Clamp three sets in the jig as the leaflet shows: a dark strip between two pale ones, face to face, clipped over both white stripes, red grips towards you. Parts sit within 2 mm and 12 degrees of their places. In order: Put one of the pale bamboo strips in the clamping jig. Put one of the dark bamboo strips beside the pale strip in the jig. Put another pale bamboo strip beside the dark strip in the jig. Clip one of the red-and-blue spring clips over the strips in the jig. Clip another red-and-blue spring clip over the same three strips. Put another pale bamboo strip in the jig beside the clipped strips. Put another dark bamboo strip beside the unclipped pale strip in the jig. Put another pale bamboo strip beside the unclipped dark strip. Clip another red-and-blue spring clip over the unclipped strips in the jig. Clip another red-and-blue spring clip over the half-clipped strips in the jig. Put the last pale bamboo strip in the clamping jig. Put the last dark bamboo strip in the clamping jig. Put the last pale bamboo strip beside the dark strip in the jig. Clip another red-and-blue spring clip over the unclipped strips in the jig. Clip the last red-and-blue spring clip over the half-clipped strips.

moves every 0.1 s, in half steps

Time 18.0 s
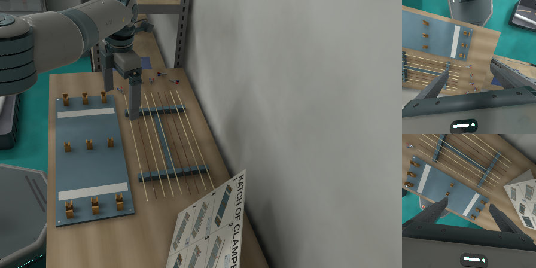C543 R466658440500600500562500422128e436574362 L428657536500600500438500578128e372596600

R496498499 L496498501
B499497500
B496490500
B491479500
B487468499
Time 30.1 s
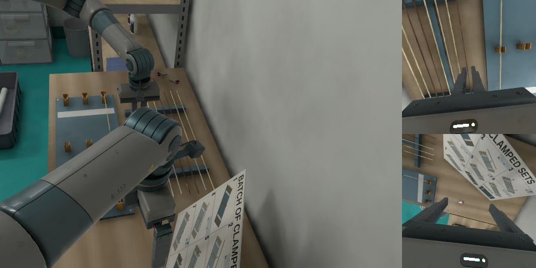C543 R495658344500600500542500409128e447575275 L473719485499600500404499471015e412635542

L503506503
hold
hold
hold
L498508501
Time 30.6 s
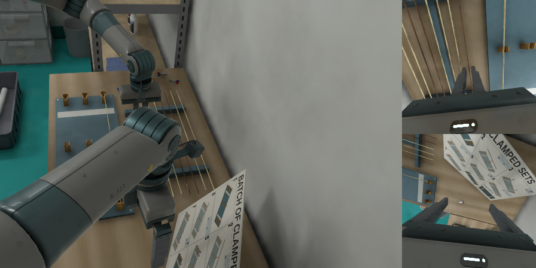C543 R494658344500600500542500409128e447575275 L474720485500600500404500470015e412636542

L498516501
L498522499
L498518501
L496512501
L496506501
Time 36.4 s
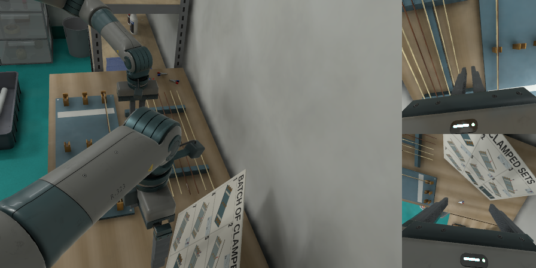C543 R495658344500600500542500409128e447575275 L473717485499600500404499471015e413634543

L550518518
L523514510
L505508503
hold
hold
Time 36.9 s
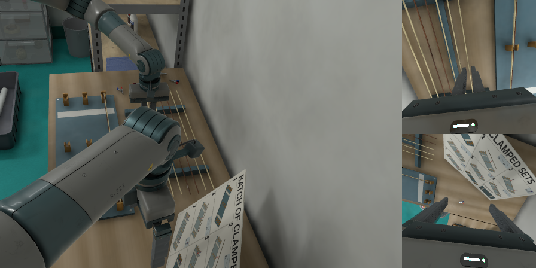C543 R494657344500600500542500409128e447575275 L480720487500600500404499471015e415635540

hold
L496508501
L496518501
L496522501
L498518501
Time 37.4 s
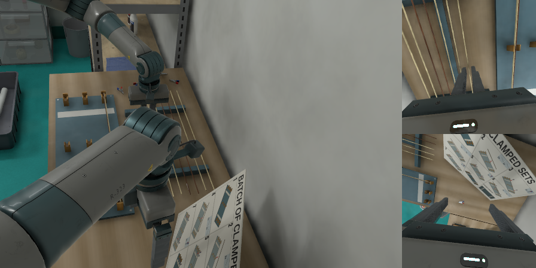C543 R494658344500600500542500409128e447575275 L480722487500600500404500471015e415636539

L498512501
hold
hold
hold
L498498501502498499485
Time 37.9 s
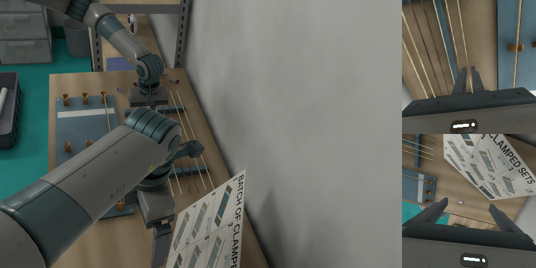C543 R494658344500600500542500409128e447575275 L480724487500600500404500471015e415637538

hold
hold
L498498501500500500500
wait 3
L496478501
L489460499
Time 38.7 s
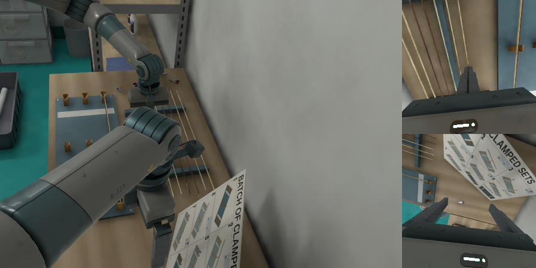C543 R494658344500600500542500409128e447575275 L480724487500600500404500471001e415636538

L466444490
L439442481
L408458473
L389476465
L378494462
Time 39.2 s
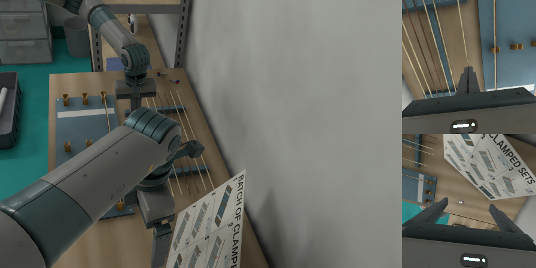C543 R494658344500600500542500409128e447575275 L467714483500600500404501471001e411634545

L380500462
L401510469
L425520476
L457522487
L480516495
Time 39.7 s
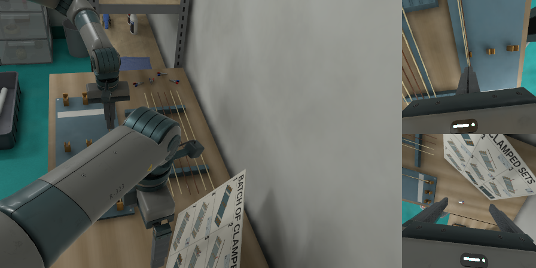C543 R494657344500600500542500409128e447575275 L448716476500600500404500471001e404639548

L492508500
hold
hold
hold
L498504501
L498510501
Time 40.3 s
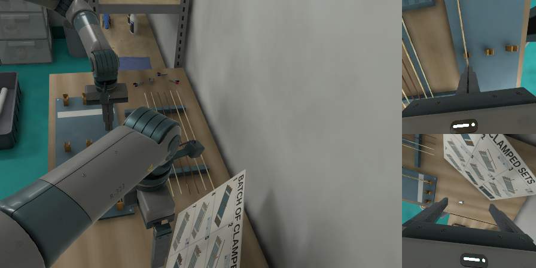C543 R494657344500600500542500409128e447575275 L448718476500600500404500471001e403640548

L498514501
L498514501
L498508501499500498500
hold
L496500501
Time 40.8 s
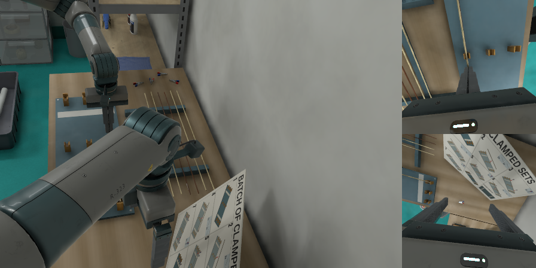C543 R494658344500600500542500409128e447575275 L448720476500600500404500471001e402641547

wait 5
L498498501
L498496501
L496496499
L494498500
L491498498
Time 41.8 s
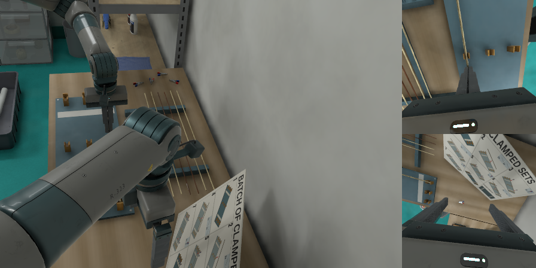C543 R494658344500600500542500409128e447575275 L447720476500600500404500471001e402641547

L492500500
L494500500
L494502500
L496502501
hold
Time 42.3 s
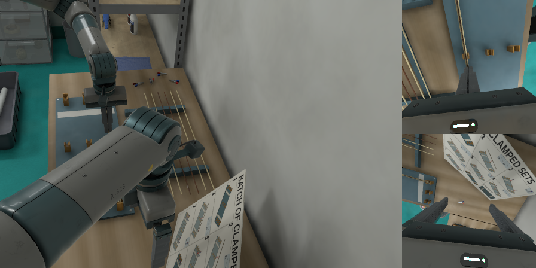C543 R494658344500600500542500409128e447575275 L447720476501600500404501471001e402641548

hold
hold
L496500501500500500514
hold
hold
L498500501
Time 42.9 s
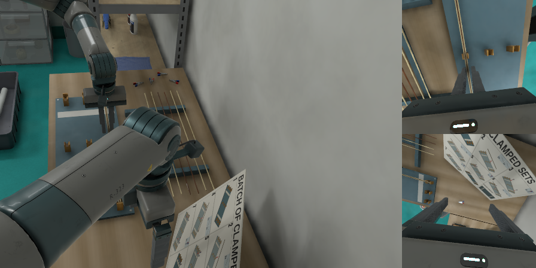C543 R494657344500600500542500409128e447575275 L447720476501600500404501471015e402641548

hold
hold
hold
L499476502
L500454508500496500500
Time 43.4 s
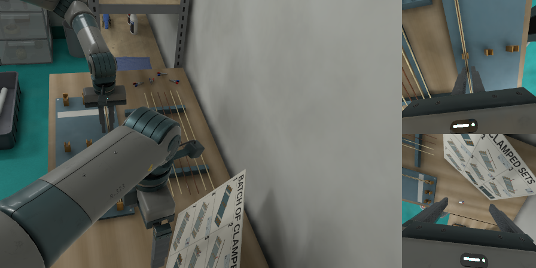C543 R494658344500600500542500409128e447575275 L447719476500600500404501471015e402641548

L504432532503480495500
L506432562504460491521
L510452592506440484500
L512478613506428482500
L514500621504424478500
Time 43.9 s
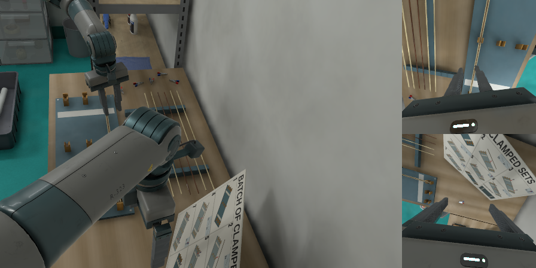C543 R494657344500600500542500409128e447575275 L449709492508600505421510440036e395636556

L515508624504422476500
L515508624503422474500
L515508626501422473500
L515508626499422471500
L515508626496424468500
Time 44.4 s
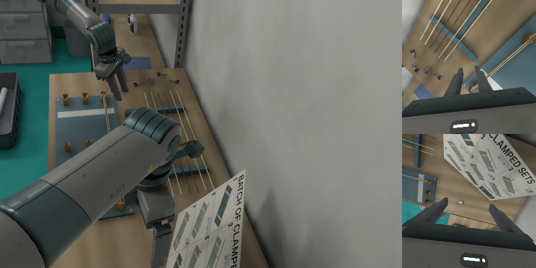C543 R494658344500600500542500409128e447575275 L453711518521597514469520407036e378637565

L515508624493424467500
L513506627493424467500e425500520
L515506624491426465500e430500517
L515506626488426464500e433502514
L514512623486428462500e436508507
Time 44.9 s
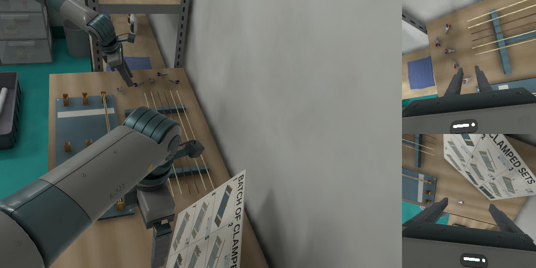C543 R494658344500600500542500409128e447575275 L457713542533592522522515404036e361638569

L513518619486432462500e442512501
L510538591490450470500
L505552559493468481500
L501550527497484490500
L501532510
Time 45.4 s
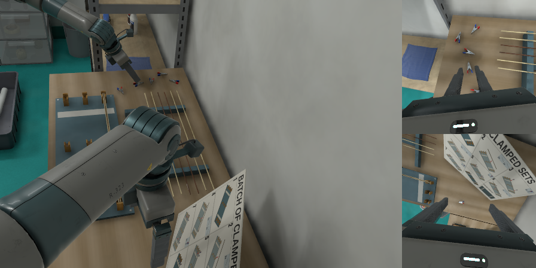C543 R494657344500600500542500409128e447575275 L459721559541587528555500417036e353641568

hold
L498504499
hold
L498500499
hold
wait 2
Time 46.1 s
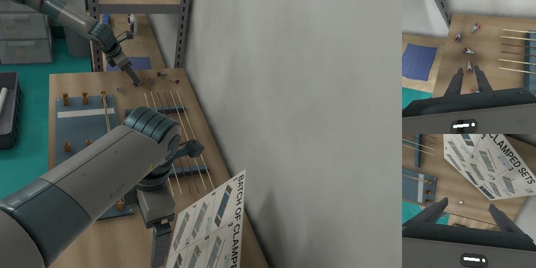C543 R494657344500600500542500409128e447575275 L459723559541587528556500417036e353643567

L498506501500502500500
L498516501
L498524499
L498528499499502498500
L498524501
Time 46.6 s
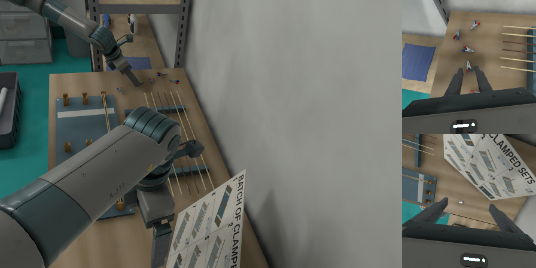C543 R494657344500600500542500409128e447575275 L459727559542586528555500416036e353644566

L498520501
hold
L498506501
hold
hold
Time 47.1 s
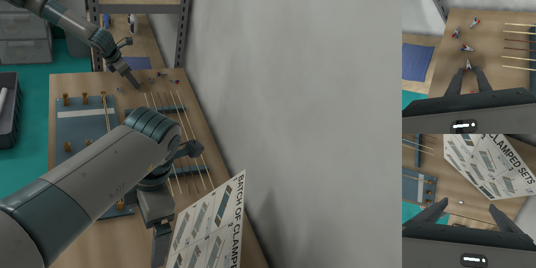C543 R494657344500600500542500409128e447575275 L459729559542586527554500416036e353645565

L498500501500500500472
hold
hold
L498500501500500500497
hold
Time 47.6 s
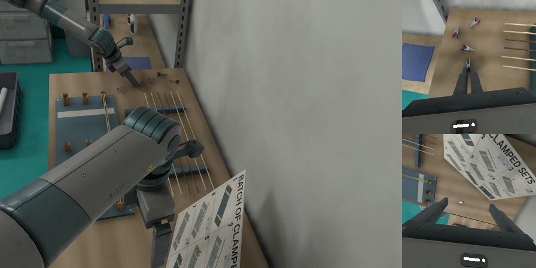C543 R494657344500600500542500409128e447575275 L459729559542586527554500416010e353645565

hold
hold
L498476499
L498450492498498501500
L500422469487494499500
L501414435475488498500e507474517
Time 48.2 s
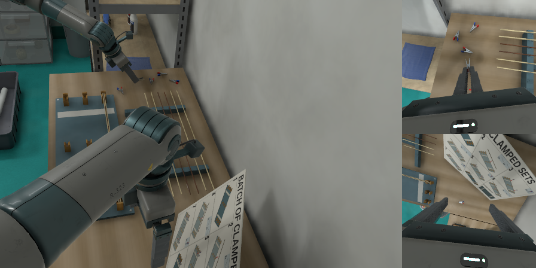C543 R494657344500600500542500409128e447575275 L459721557542587525556497417009e353643567

L504432391460480496500e516492504
L506454360448474497500e522512490
L507474339440470500500e527532476
L507482333438470502500e529542469
L504484331438468506500e531546463
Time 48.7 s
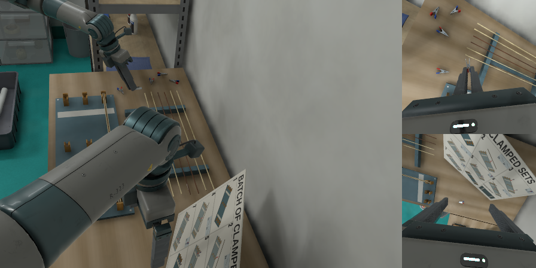C543 R494658344500600500542500409128e447575275 L461712526540592499571468437009e356645565

L504482331438468508500e532550458
L504480331439468510500e533552452
L504480331439470512500e532558448
L506480331438470515500e532560442
L504480331439470518500e530562436
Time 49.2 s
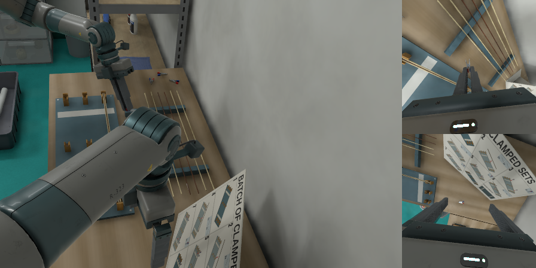C543 R494658344500600500542500409128e447575275 L462709491536587467585455473009e363657555

L505478333439472520500e530562428
L505476333440472522500e529562422
L505476333440474524500
L503474334441474526500
L504474335441476528500
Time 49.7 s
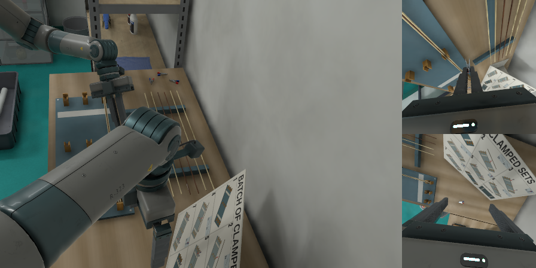C543 R494658344500600500542500409128e447575275 L463704455531573439594468509009e369670538

L504474335442478532500
L504478337443480534500
L505486348447482533500
L502514384459488525500
L499536428473492515500
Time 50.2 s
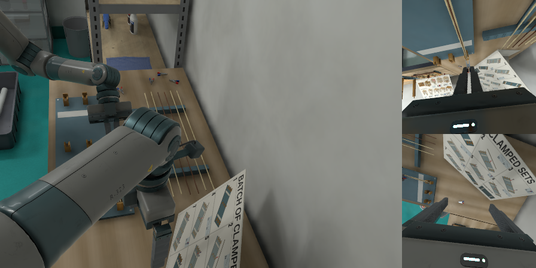C543 R494658344500600500542500409128e447575275 L464703424525553419596497528009e371682516

L498540468
L497528488
L498512499
hold
L498500501
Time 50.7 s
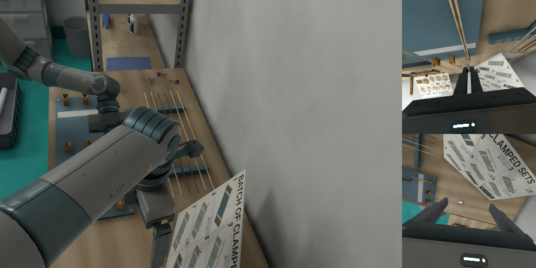C543 R494657344500600500542500409128e447574275 L464708422525550417596500529009e370684512

hold
hold
L499506502
L499512502
L498518501
L498518501
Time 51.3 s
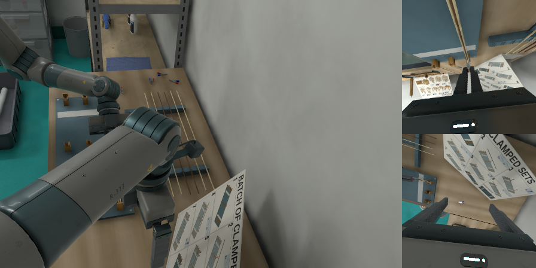C543 R494657344500600500542500409128e447575275 L464710422525550417596500529009e370684511

L498518501
L498514501
L496510501
hold
hold
